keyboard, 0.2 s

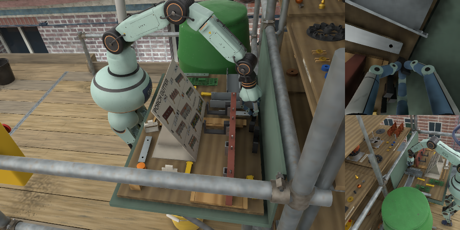R 287 813 919, 19 98 -7, 92 -20 -34, 7, tips 0 -11 146, 11 6 147, -9 5 147. Base. Camera 879, -7 65 76, 99 11 0

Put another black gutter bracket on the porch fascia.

> x7 thumb 0 5 -3 index -6 -3 -5 middle 6 -3 -5
